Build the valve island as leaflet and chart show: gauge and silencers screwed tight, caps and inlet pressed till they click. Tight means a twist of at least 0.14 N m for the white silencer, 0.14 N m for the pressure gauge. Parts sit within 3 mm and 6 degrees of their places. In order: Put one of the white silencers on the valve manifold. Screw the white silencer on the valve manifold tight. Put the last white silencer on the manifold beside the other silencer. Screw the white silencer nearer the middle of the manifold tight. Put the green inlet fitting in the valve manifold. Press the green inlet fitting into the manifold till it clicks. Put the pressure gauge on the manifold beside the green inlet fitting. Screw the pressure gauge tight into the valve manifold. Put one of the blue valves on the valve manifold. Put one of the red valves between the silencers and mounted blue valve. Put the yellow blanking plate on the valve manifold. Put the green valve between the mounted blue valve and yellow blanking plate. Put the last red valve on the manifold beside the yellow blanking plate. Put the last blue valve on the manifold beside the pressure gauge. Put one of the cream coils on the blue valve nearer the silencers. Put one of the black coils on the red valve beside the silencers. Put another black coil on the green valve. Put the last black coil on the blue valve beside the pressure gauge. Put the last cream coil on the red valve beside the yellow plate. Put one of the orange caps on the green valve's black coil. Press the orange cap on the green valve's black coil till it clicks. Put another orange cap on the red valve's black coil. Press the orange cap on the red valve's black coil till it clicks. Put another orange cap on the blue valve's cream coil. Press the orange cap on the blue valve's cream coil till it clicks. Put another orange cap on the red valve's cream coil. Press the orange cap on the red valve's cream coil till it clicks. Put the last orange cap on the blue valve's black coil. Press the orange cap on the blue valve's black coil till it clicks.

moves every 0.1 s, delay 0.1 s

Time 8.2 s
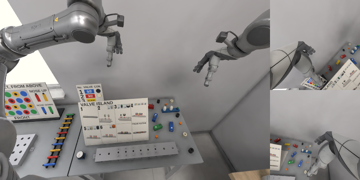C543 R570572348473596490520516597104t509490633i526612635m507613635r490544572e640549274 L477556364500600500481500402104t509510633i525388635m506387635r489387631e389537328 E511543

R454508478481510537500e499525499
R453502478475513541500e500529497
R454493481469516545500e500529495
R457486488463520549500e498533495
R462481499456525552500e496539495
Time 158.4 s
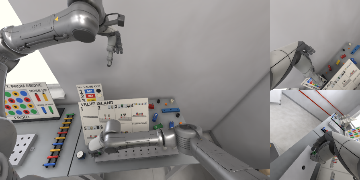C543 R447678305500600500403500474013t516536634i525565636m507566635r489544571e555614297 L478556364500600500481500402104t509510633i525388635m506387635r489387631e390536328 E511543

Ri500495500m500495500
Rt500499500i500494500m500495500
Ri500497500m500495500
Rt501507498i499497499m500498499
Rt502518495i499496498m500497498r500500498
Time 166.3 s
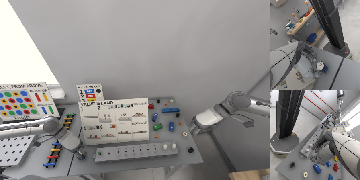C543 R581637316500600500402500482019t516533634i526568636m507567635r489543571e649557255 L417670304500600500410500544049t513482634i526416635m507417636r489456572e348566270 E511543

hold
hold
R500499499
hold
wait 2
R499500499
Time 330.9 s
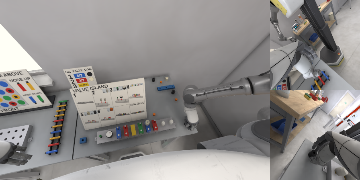C554 R586679312500600500514500401027t515529634i525573635m507572635r489543571e631567306 L375636261500600500402500519045t514480634i526419636m506419635r489456571e348520214 E489554

Rt501504500i500496500m500495500
Rt501504500m500495500
Rt500499500i500496500m499500500
Ri500496501m500501500
Rt500505499i500499500m500497499
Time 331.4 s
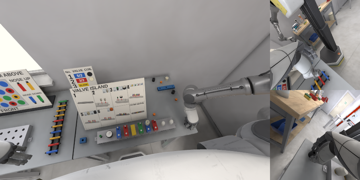C554 R586679312500600500514500401021t515531635i525569635m507569636r489543571e631567306 L375636261500600500402500519045t514480634i526419636m506419635r489456571e348520214 E489554

Rt501514497i499497499m500493498r500500498
R501496499t502515496i499497498r500500497
R500490499t501512497r500500497
R498481500t501513496i499494498m500493497r500500497
R494474501t501514496i499493498m499491497r500500497
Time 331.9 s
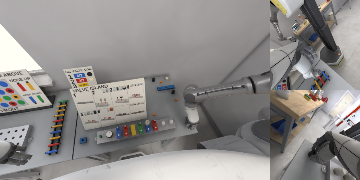C554 R586677311500600500514500401018t516534634i525569635m507568636r489543568e631565306 L375636261500600500402500519045t514480634i526419636m506419635r489456571e348520214 E489554

R485468504t501514496r500500497
R474465508t501516495i499492497m499491496r500500497
R464468511t501518494i499491497m500491496r500501497
R457473513t501520493i499490497m500490495r500501497
R452477511t501520493e475502528
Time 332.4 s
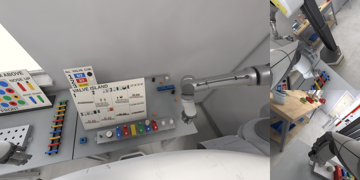C554 R574661316500600500514500401017t516534634i525568635m506567635r489544563e630559309 L375636261500600500402500519045t514480634i526419636m506419635r489456571e347520214 E489554

R451478508t501520493m500490496r500501498
R451479501t501520493
R451480495t501519493r500501499
R451481488t501517494i498491497m500491496r500502499
R454484485t501519494i498490497m500490496
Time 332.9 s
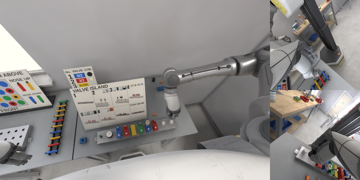C554 R549650317500600500514500401017t516535634i526568635m507567635r489545561e618561322 L375636261500600500402500519045t514480634i526419636m506419635r489456571e348520214 E489554

R459490484t501519494
R466497487t501519494e472510516
R477507490t500517495i499492498m499491497
R486513494t500514496i499493498m499492497
R495515496t500517495
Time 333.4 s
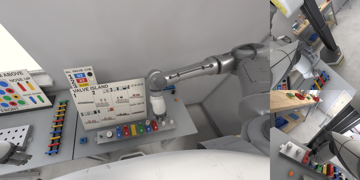C554 R531649311500600500514500401017t516534634i526568635m507567636r489547560e604566331 L375637261500600500402500519045t514480634i526419636m506419635r489456571e348520214 E489554

R500511498t501519494i498491497m500490496
R502506499t500517495i498492497m500491496
Rt500513496i499493498m500493497
Rt500513496i499494498
Rt500514496
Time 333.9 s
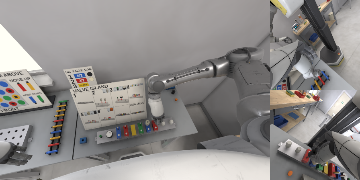C554 R530653311500600500514500401017t516534634i526568635m507567635r489547560e602570331 L375636261500600500402500519045t514480634i526419636m506419635r489456571e348520214 E489554

Rt500514496
R500501498499500502500t500514496
R500503498498500503500t500514496
R500504499t500514496
R500505499t500514496
R501505499t500514496
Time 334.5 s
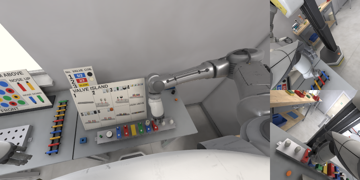C554 R530654311497600498514498401017t516534634i526568635m507567635r489547560e603571330 L375636261500600500402500519045t514480634i526419636m506419635r489456571e348520214 E489554

R501505499t500514496
R501506499t500514496
R501508499t499514496
R501511499t499514496
R501513499t499514496
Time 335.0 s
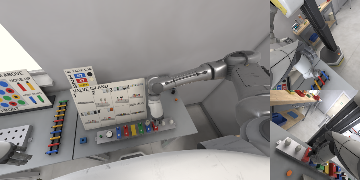C554 R530658311497600498514498401017t516534634i526568635m507567635r489547560e602573330 L375637261500600500402500519045t514480634i526419636m506419635r489456571e348520214 E489554

R502513499t499514496
R502513499t499514496
R501511499t499514496
R501507499t499514496
R501503499t499514496
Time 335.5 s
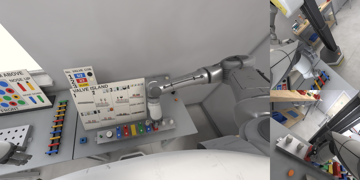C554 R530664310497600498514498401017t516534634i526568635m507567635r489547560e601578329 L375636261500600500402500519045t514480634i526419636m506419635r489456571e348520214 E489554

Rt499514496
Rt499516495i499493498m500492496
Rt500518494i499492497m500491496
Rt500514496i499493498m500493497
R501500500t500505499i499498500m500498500
Rt500499500i500501500m499500500
R502500500m500501500
R502500500t500499500i500501500
R502496500t500499500i500501500m500501500
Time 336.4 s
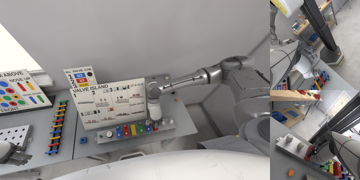C554 R530665311497600498514498401020t516532634i526569635m506568635r489547560e601578329 L375637261500600500402500519045t514480634i526419636m506419635r489456571e348520214 E489554

R501490500t500497500i500503500m500503500
R502480502t499493500i500507500m500508500r500499503
R505473505m500508500r500497506
R513473514m500505500r500497507
R520476525r500498507
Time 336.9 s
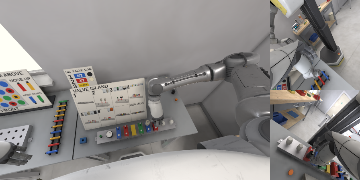C554 R530658312497600498514499401033t515526634i526575635m507575635r489546563e603573330 L375637261500600500402500519045t514480634i526419636m506419635r489456571e348520214 E489554

R528483536r500499505e514475498
R532489543e511478498
R534495545500500499500r500500502
R534499546
R535502546501500499500
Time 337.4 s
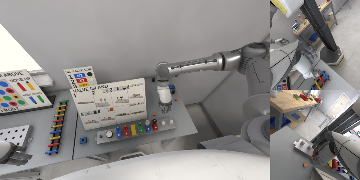C554 R544650330497600498514498401036t514525634i526577635m507577635r489543571e610562328 L375637261500600500402500519045t514480634i526419636m506419635r489456571e348520214 E489554

R535504546
R534506546502499498500
R534508546
R534510545e489504507
R534514544e484509509
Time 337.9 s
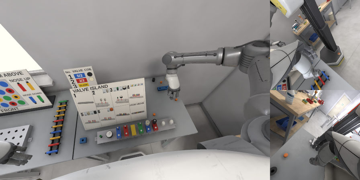C554 R561653354498600498515499401036t514525634i526577635m507577635r489543571e610562328 L375637261500600500402500519045t514480634i526419636m506419635r489456571e348520214 E489554

R532519542e480514510
R528524538502500498500
R521528528
R513528517
R506523506
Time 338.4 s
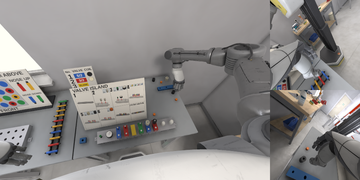C554 R576662374499600499514499401036t514525634i526577635m507577635r489543571e600568332 L375636261500600500402500519045t514480634i526419636m506419635r489456571e348519213 E489554

R502515501
R501508499
hold
hold
hold
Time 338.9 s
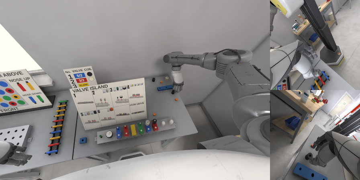C554 R578669376500600500514500401036t514525634i526577635m507577635r489543571e596574333 L375636261500600500402500519045t514480634i526419636m506419635r489456571e348519214 E489554

R501505498
R500511498
R500517498
R500519498
R500517498
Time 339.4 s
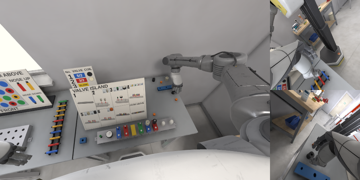C554 R578675376500600500514500401036t514525634i526577635m507577635r489543571e594577333 L375636261500600500402500519045t514480634i526419636m506419635r489456571e348519214 E489554

R500512498
R500505499
R501501499
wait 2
Rt501504500i500498500m500496500
Rt501506500i500496500m500495500
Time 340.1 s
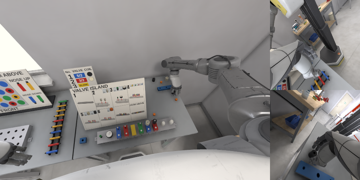C554 R577679376500600500514500401036t514525634i526577635m507577635r489543571e592581333 L375636261500600500402500519045t514480634i526419636m506419635r489456571e348519214 E489554

Rm500495500
Rt501505500i500496500m500495500
Rt501504500i500496500m500495500
Rt501504500i500496500m500495500
Rt500499500i500496501m500499500
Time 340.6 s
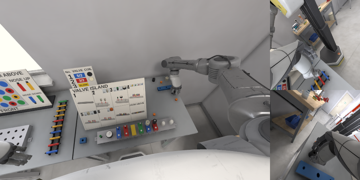C554 R577679376500600500515500401023t515532634i526571635m507570636r489543571e592581333 L375636261500600500402500519045t514480634i526419636m506419635r489456571e348519214 E489554

Ri500496500
R501500499i500495500
R501499499t500502499i500498499m500499499
R501495499t501511497i499496499m500495498r500500499
R500490498t502515496i499495498m500493497r500500497e502491502
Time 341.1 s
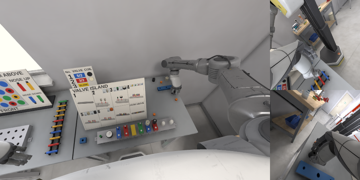C554 R577679376500600500515500401021t515530634i526567636m507569635r489543571e592581333 L375636261500600500402500519045t514480634i526419636m506419635r489456571e348519214 E489554

R498481496t501512498i499496499m500495499
R494473492t501512497i499494498m500494498r500500497
R486468484t501514497i498493498m500493498r500500497
R478467476t501516495i498492497m500492496r500500497
R471469469t501518494i498491497m499491496r500500497
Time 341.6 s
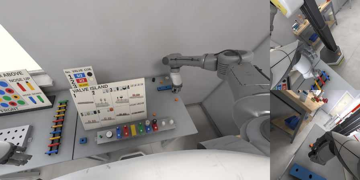C554 R574669373500600500515500401018t516533634i526567635m507568635r489544567e599572332 L375636261500600500402500519045t514480634i526419636m506419635r489456571e348520213 E489554

R467473464t502520494i498490497m499490496r500501497e512482498
R464477462t502521493r500501497
R463479462t502521493i498489497r500501497
R463482462t501520493m500490496
R463483461t501520493r500501498
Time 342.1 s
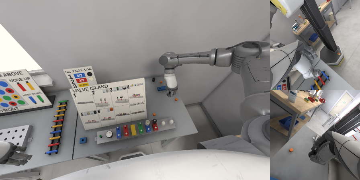C554 R557656356501600501515501401017t516534634i525567635m506567635r489545562e606564330 L375636261500600500402500519045t514480634i526419636m506419635r489456571e348520214 E489554

R463484461t501520493e493496505
R462484461t501520493r500502499
R462485460t501520493
R462487460t501520493
R462488460t501520493
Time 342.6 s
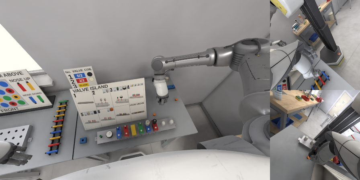C554 R538648337501600501515501401017t516534634i525567636m506567635r489547560e603562333 L375637261500600500402500519045t514480634i526419636m506419635r489456571e348520214 E489554

R461490460t501520493
R461492460t501520493e473509511
R462496460t500520493e470510511
R466501463t500520493
R470507468t500520493
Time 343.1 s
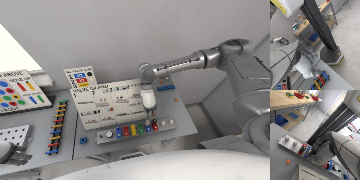C554 R518644317501600501515501401017t516534634i525567636m506567635r489547560e592566338 L375636261500600500402500519045t514480634i526419636m506419635r489456571e348520214 E489554

R479515477t500520493
R488520486t500520493i499489496
R496517493t500520493
R500512497t500520493
R501506499t499516495i498492497m500491496
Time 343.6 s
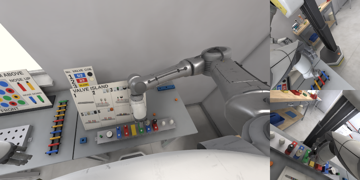C554 R508651307500600500515500401017t516534634i526566635m506567635r489547560e582575339 L376637261500600500402500519045t514480634i526419636m506419635r489456571e348520214 E489554

R501502499t499513496i498493498m500493497
Rt499513496
Rt499514496
Rt499514496
Rt499514496
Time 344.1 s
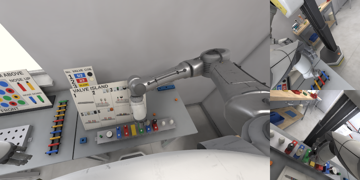C554 R508653307500600500515500401018t516533634i526567635m506567635r489547560e582576338 L375637261500600500402500519045t514480634i526419636m506419635r489456571e348520214 E489554

Rt499514496
R502499499t499514496
Rt499514496
Rt499514496
Rt499514496
Rt499514496i499493498
R501501499t499514496
R500503498498500500500t499514496
R500505497497500500500t498514496
R500505498t498514496
R501505499t498514496
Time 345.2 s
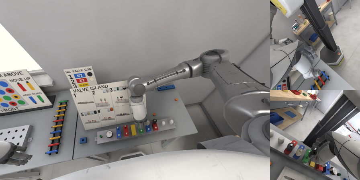C554 R508654306500600498515498401017t516533634i526566635m506567635r489547560e582577338 L375637261500600500402500519045t514480634i526419636m506419635r489456571e348520214 E489554

R501505499t498514496
R501506499t498514496
R501506499t498514496
R501508499t498514496
R501511499t498514496
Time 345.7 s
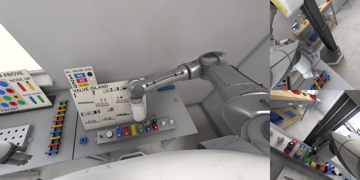C554 R508657306500600497514497401018t516533634i526566635m506567635r489547560e581579337 L375637261500600500402500519045t514480634i526419636m506419635r489456571e348520214 E489554

R502514499t498514496
R502514499t498514496
R501512499t498514496
R501509499t498514496
R501505499t498514496
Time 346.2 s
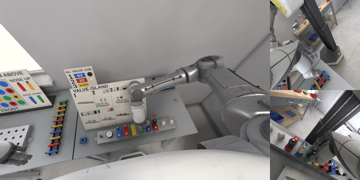C554 R508664306500600497514497401018t516533634i526566635m506567635r489547560e580583336 L375637261500600500402500519045t514480634i526419636m506419635r489456571e348520214 E489554

Rt498514496
Rt498515496m500492497
Rt499517495i498492498
Rt499520494i498491497m500491496
Rt499510497i499495498m500495498
R502500500t500499500i501500500m499500500
Ri500501500m500501500
Rt500499500i500501500
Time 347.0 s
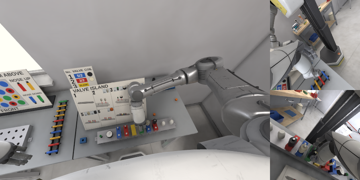C554 R508665306500600497515497401018t516532634i527566635m507567635r489547560e580584336 L375637261500600500402500519045t514480634i526419636m506419635r489456571e348520214 E489554

R502497500i499501500m500501500
R502492500t500499500i500502500m500501500
R502485501t499495500i500505500m500505500
R504478503t499493500i500508500m500508500r500498505
R510477510500502500500t499495500m500507500r500497507e510480505
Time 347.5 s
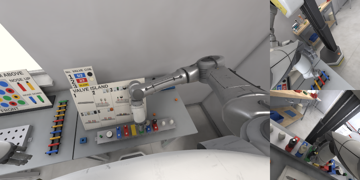C554 R508662307500600497514497401024t515530634i526569635m506570635r489547560e581582336 L375637261500600500402500519045t514480634i526419636m506419635r489456571e348520214 E489554

R518481520500504500500m500503500r500497507
R527489531500508501500r500499506
R534497538500513502500
R538503543500518502500i499500500r500500503
R537507545500520502500
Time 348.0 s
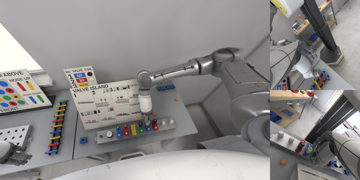C554 R518655319498600498503498400035t514525634i526576635m507576635r489544570e594573335 L376636261500600500402500519045t514480634i526419636m506419635r489456571e348519214 E489554

R533508548501522502500
R527509550501524502500e520495489
R522508553502526502500e513498492
R517507555502527503500e508501494
R515507555503528503500e504505496
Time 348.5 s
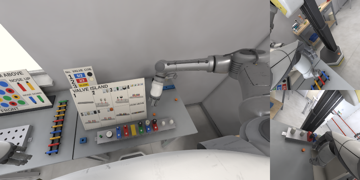C554 R533659344494600500464497407035t514525634i525576635m507576635r489544571e607570328 L375637261500600500402500519045t514480634i526419636m506419635r489456571e348520214 E489554

R512507556503528502500e499505499
R510507556504528502500e495506502
R507506557504528502500
R506506556504527502500
R504506556504526501500
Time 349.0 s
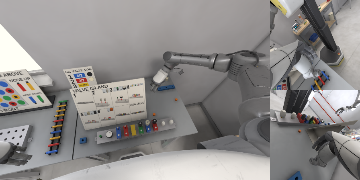C554 R539663373492599507424498435035t514525634i525576635m507576635r489544571e606572328 L375636261500600500402500519045t514480634i526419636m506419635r489456571e348520214 E489554

R504506555504524501500e477509511
R503507554504522500500
R502507548504520500500
R501507539503518500500
R501508526503514500500
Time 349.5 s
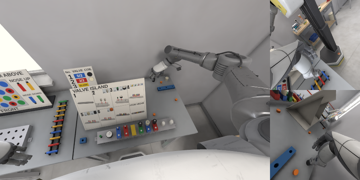C554 R542666402495599514404499472035t514525634i525576635m507576635r489544571e595578332 L375636261500600500402500519045t514480634i526419636m506419635r489456571e348520214 E489554

R500509513503508500500
R500507503502504500500
R499503499
hold
hold
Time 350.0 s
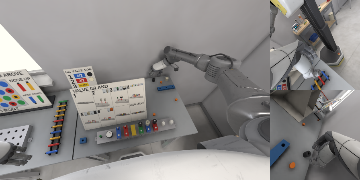C554 R542670409497598517401499486035t514525634i525576635m507576635r489544571e590581333 L375636261500600500402500519045t514480634i526419636m506419635r489456571e348520214 E489554

hold
hold
hold
R500499498
hold
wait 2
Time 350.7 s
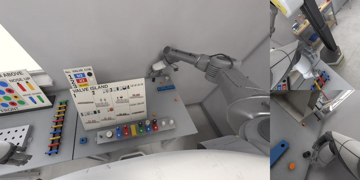C554 R542670409497598518401499486035t514525634i525576635m507576635r489544571e590581333 L375636261500600500402500519045t514480634i526419636m506419635r489456571e348520214 E489554

R500504497
R499510496500499499500
R499517495
R499519497
R500517497
R500511498
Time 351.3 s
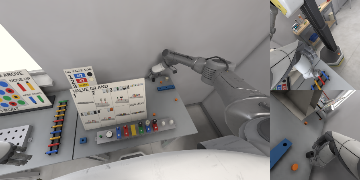C554 R541676408498598517401500485035t514525634i525576635m507576635r489544571e587585333 L375636261500600500402500519045t514480634i526419636m506419635r489456571e348520214 E489554

R501505498
hold
hold
R501499499t500502500i500498500m500499500
Rt501505500i500495500m500496500
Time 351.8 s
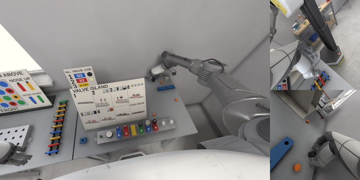C554 R541680408498598517401500485035t514525634i525576635m507576635r489544571e584587333 L375636261500600500402500519045t514480634i526419636m506419635r489456571e348520214 E489554

Rm500496500
Rt501505500i500495500m500496500
Rt501504500i500495500m500496500
Rt501504500i500495500m500496500
Rt501504500i500495500m500496500
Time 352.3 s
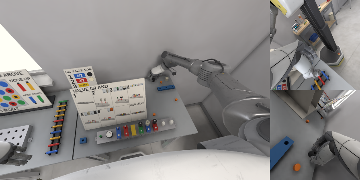C554 R541680408498598517401500485022t515531634i525569636m507570635r489544571e584587333 L375636261500600500402500519045t514480634i526419636m506419635r489456571e348520214 E489554

Rt500499500i500499500m500495500
Rt500501500i500498500m501500500
R501498499t501510497i499495498m500497498r500500499
R501494499t502519494i499492497m500495497r500500497e500495501
R501489498t502517495e505491502
